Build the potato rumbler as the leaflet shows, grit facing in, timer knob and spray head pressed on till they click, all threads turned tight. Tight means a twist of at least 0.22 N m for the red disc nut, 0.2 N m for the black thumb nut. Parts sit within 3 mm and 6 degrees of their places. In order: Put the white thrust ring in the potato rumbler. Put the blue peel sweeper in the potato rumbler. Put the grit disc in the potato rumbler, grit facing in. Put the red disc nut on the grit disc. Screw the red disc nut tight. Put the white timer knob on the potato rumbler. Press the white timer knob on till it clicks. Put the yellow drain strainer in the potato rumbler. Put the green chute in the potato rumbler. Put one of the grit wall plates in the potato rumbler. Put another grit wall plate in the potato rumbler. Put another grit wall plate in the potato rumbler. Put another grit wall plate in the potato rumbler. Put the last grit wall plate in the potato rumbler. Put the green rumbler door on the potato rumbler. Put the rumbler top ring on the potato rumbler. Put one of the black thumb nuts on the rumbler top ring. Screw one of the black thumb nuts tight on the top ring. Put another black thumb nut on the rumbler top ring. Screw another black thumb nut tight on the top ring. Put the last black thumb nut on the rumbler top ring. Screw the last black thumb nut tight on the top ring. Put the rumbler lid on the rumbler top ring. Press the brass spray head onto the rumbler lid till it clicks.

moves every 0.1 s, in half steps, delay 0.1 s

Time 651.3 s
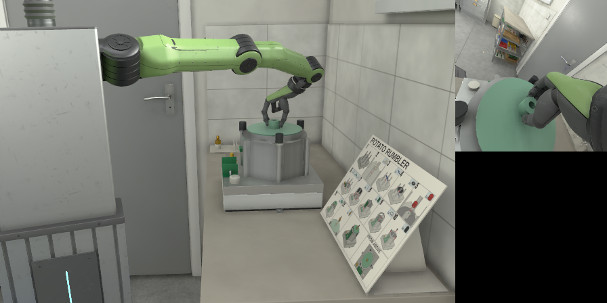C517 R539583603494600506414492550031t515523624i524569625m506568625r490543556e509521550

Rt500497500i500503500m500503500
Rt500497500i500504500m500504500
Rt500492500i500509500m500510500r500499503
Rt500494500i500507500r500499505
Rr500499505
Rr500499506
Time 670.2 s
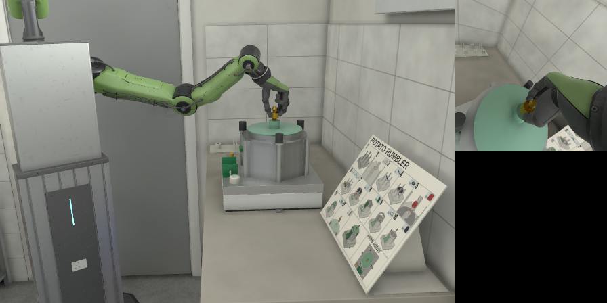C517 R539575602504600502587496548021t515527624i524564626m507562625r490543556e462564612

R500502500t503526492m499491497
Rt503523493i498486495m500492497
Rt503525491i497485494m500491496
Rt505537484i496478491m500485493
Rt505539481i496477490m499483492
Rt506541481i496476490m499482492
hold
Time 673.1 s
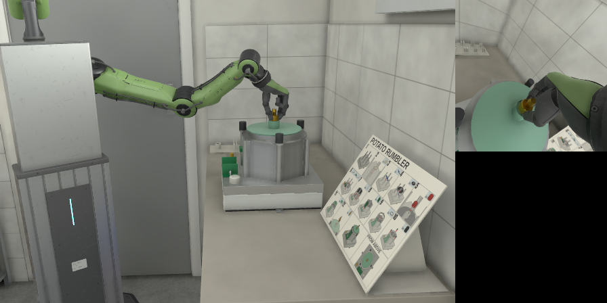C517 R539577601505600502587494550019t516529624i523566626m509561625r490543556e461565613

Rt503530488i498481494m497485493
Rt501511497i500493498m498495498
Rt500499500i500501500m500501500
Rt500498500i499502500m501502500
Rt500497500i499503500m501504500
Rt500496500i499503500m501504500
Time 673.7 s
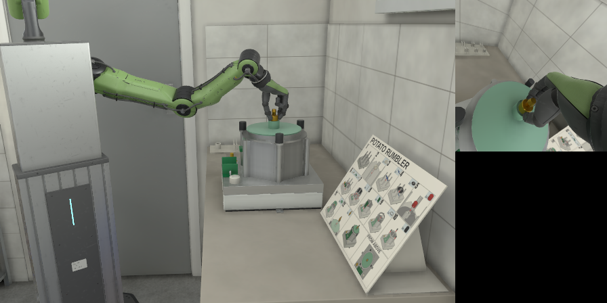C517 R539577601505600502587494550025t515527624i523569626m509564625r490543556e461565613

Rt500490500i500509499m500513499r500498504
Rt500493500i500505499m499512499r500499505
Rm498508500r500499505
Rt500500501m498501501r500499505
R500498500i501499500m498499501r500499505
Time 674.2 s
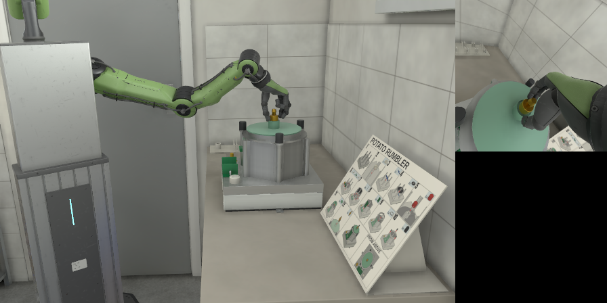C517 R539577601505600502587495550042t515519624i523575625m508576625r490542561e461565613

R500486500500504500500r500499504
R500472500500506500500
R500454500500510500500
R498444496498512500500
R490448476494512502500
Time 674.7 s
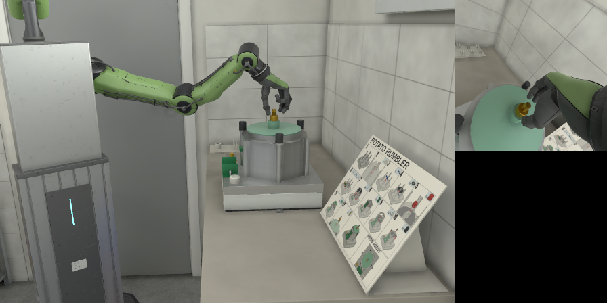C517 R539570601505600502589495545040t515520625i524574625m506575626r490541566e462563612

R479460450488508502500
R473470428484504504500
R467476418480502504500
R465478412480502504500
R467480414482504504500
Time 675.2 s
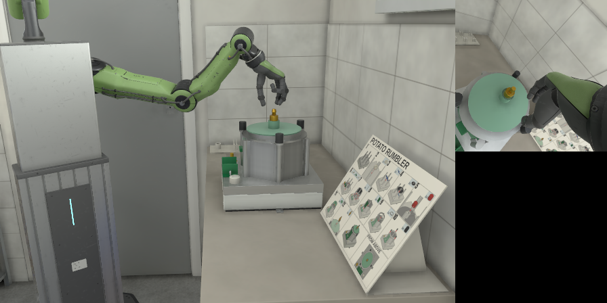C517 R533561585502599489591503540040t515520625i524574625m506575626r490541566e463559604

R473482430484504504500
R479486450488502504500
R490492474
hold
R500500498
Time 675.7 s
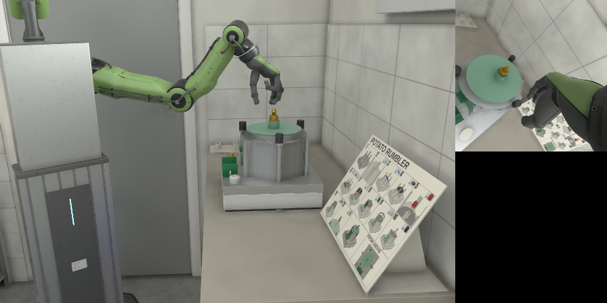C517 R528558571499598479592509538040t515520625i524574625m506575626r490541566e461557594

hold
hold
hold
hold
hold
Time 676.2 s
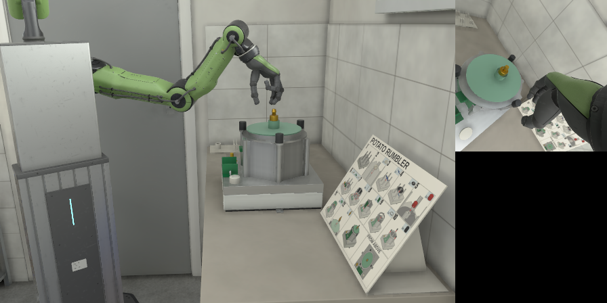C517 R528558571499598479592509538040t515520625i524574625m506575626r490541566e461556594

hold
hold
hold
hold
hold
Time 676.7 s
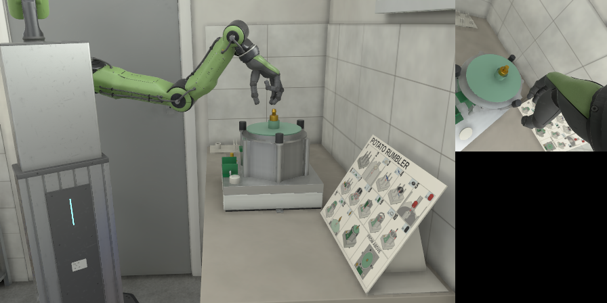C517 R528558571499598479592509538040t515520625i524574625m506575626r490541566e461556594

done
